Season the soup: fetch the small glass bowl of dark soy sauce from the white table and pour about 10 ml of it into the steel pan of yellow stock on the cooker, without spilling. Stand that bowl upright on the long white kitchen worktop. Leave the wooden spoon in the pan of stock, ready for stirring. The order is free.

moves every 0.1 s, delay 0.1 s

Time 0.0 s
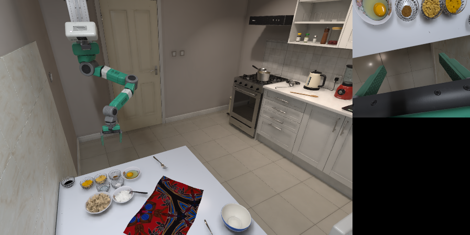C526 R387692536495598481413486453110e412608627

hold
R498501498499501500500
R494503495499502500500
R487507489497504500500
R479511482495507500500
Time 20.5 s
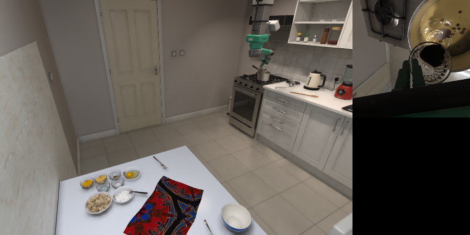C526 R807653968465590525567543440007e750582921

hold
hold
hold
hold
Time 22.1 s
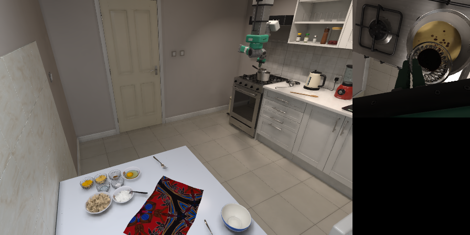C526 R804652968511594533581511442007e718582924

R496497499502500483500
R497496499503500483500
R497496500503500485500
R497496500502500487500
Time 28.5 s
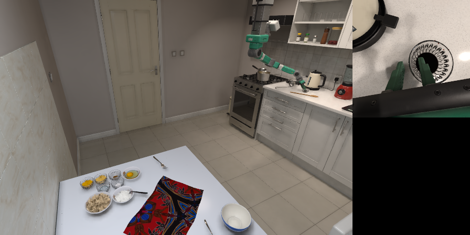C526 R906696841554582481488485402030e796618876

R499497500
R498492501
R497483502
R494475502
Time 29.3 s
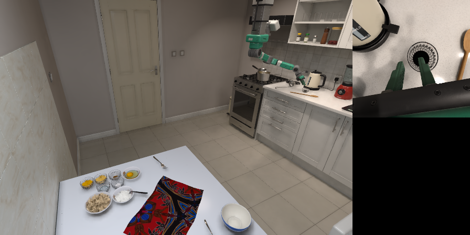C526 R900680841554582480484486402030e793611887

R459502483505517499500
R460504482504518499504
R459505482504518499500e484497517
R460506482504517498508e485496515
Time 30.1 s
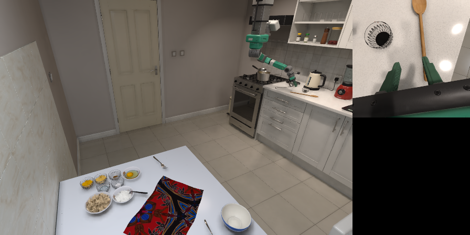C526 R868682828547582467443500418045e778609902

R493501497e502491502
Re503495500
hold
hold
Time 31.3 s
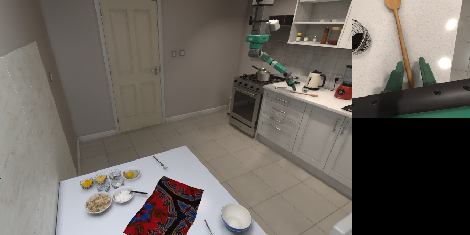C526 R867696822543582463435499424032e786606897

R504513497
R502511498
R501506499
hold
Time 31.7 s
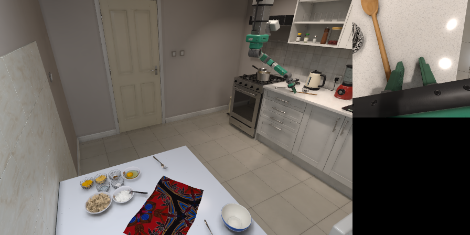C526 R868701821544582463435500424031e787610894

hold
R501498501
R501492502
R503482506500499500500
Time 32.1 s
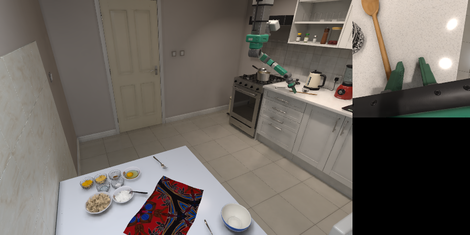C526 R868700821543582463435500424032e787610894

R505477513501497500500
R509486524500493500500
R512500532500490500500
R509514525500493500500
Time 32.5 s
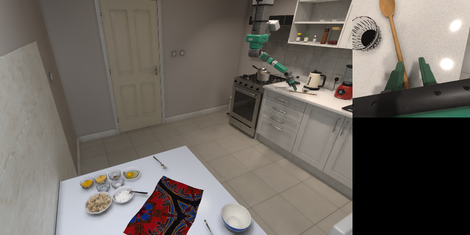C526 R871694828546582466441500419032e786605897

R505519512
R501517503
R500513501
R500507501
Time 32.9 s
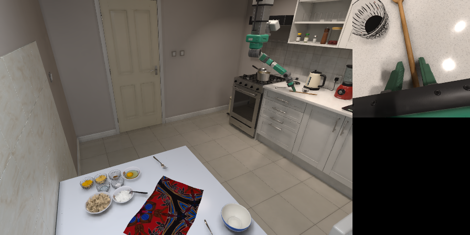C526 R873701833547582468444500417032e785609897

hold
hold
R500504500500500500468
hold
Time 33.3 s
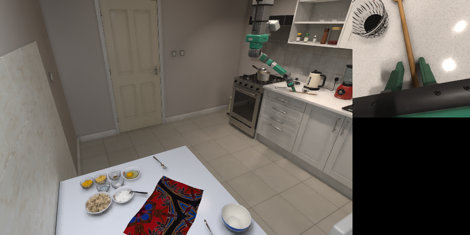C526 R873701833548582468444500417029e784609897

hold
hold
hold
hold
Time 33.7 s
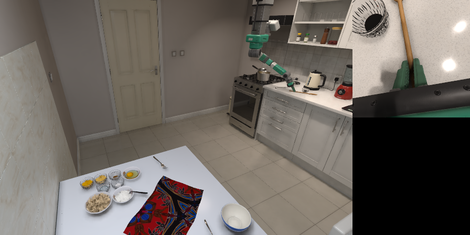C526 R873701834548582468444500417011e784609897

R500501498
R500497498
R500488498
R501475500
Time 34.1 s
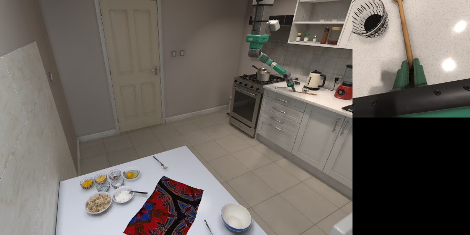C526 R873699833548582468444500417011e784608897

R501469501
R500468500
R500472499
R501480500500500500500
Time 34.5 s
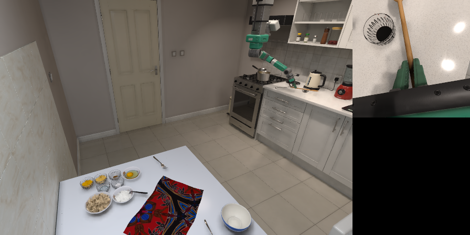C526 R873687833548582468444500417011e784602900

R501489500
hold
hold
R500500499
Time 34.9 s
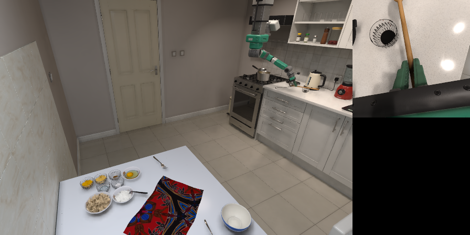C526 R873683833547582468444500417011e784598901

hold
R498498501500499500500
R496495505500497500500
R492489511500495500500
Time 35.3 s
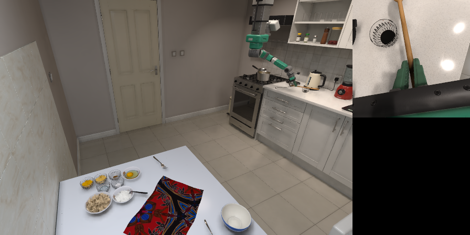C526 R872683834548582469445500416011e784598901

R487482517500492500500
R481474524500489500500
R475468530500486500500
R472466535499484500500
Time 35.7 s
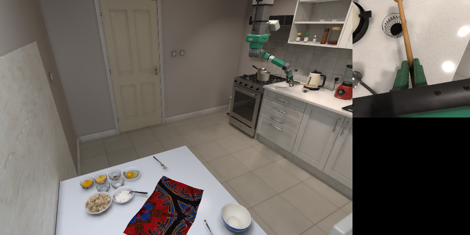C526 R865672843552582477459500409011e772594910

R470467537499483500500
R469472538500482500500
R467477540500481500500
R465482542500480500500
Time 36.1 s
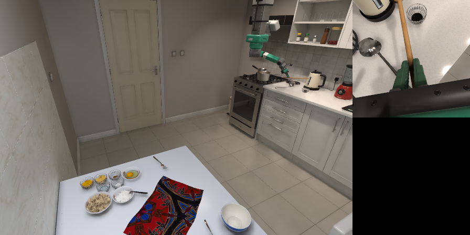C526 R852660860557582491484500401011e754589919

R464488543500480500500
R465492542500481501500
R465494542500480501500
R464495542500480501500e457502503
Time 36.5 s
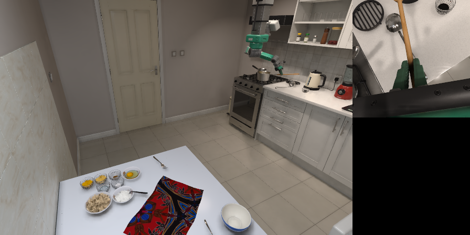C526 R838656875557582505510500400011e740588923

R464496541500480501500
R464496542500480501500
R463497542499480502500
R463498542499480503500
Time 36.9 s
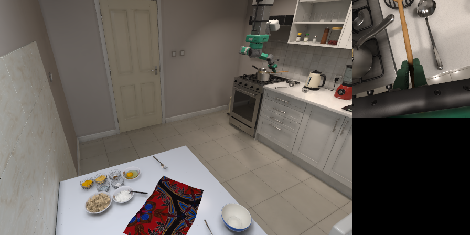C526 R821653895551583522541499409011e717587923

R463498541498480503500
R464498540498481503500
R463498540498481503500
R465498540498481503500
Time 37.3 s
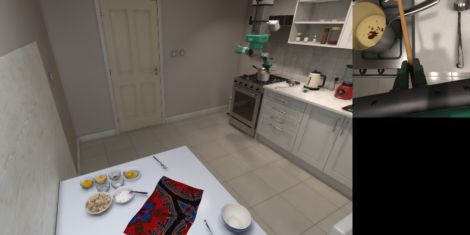C526 R808653910541585532562499422011e706585922

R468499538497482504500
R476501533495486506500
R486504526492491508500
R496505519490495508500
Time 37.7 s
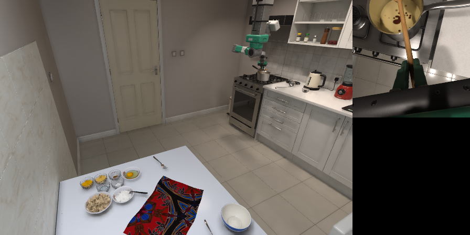C526 R796653925527590534579500438011e697581919

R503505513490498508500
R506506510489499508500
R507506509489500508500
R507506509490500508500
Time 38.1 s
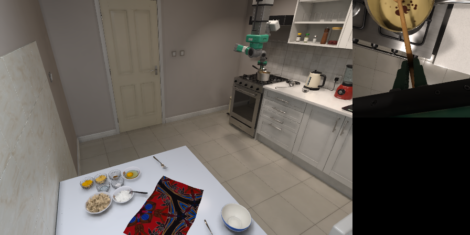C526 R797655930515597520581500441011e703579921

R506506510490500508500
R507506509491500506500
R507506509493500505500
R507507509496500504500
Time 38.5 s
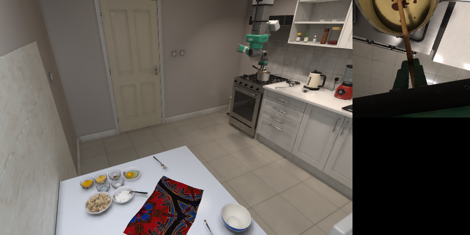C526 R800659935503600504581500441011e714582923

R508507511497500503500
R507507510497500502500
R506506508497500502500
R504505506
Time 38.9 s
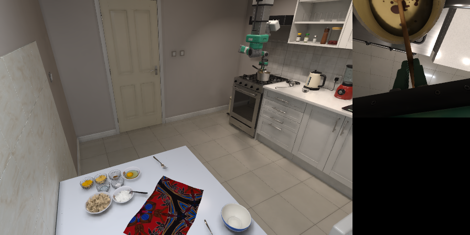C526 R803661938499600499581500441011e720584924

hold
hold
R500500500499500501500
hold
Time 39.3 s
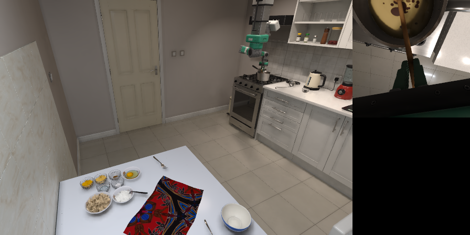C526 R804662939499600499580500441011e721585924

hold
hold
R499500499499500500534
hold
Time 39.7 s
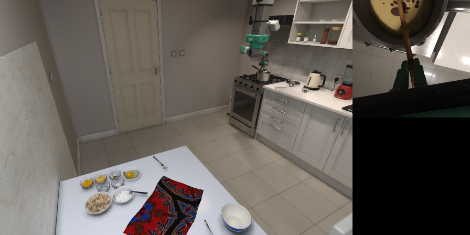C526 R804662939499600499580500441011e721585924

hold
hold
hold
hold
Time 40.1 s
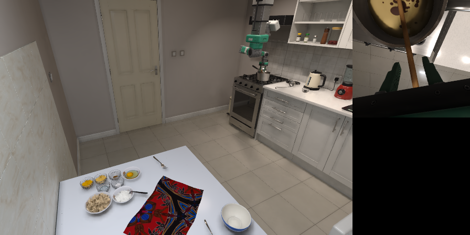C526 R804662939499600498580500441045e721585924

R501498501
R501494502
R502486504501500500500
R503477505
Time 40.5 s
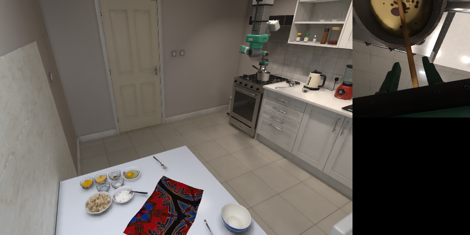C526 R804659940499600498580500441045e722583924

R502473501504500497513
R496473494508500494500e479480498
R490476488512500491517e467477495
R489479486514500490500e463481493
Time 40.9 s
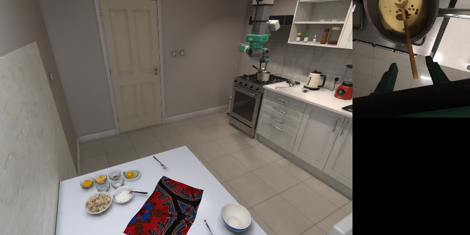C526 R803649939505600507581500441069e718578924

R488482484514500490513
R489480484514500489500
R488482484514500489513
R488483484514500490500
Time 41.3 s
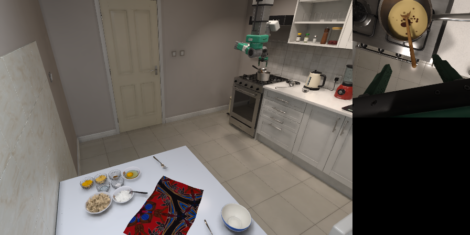C526 R798640932522593530581500441099e700571919

R490484485512500491509
R492485487510500492500
R493489491508500494500
R495493494505500496500
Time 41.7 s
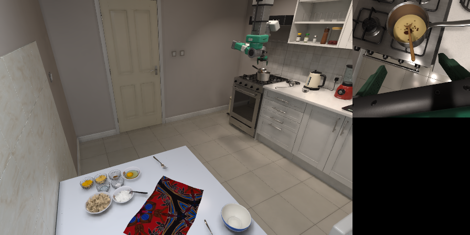C526 R794634926532585543581500441108e692570916

R498497497503500498500
hold
R500500500
hold
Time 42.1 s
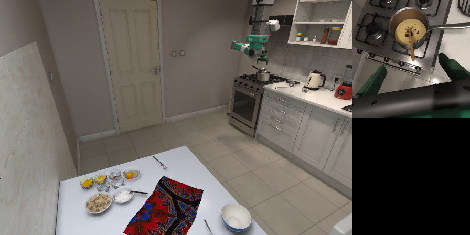C526 R794633925534582546581500441108e690570915

hold
hold
hold
hold
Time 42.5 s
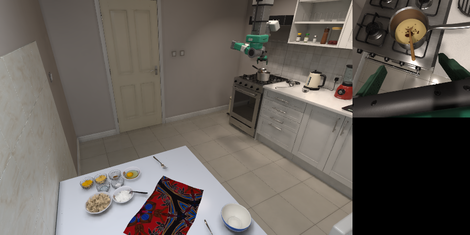C526 R793633925534582546581500441108e690570915

hold
hold
hold
hold
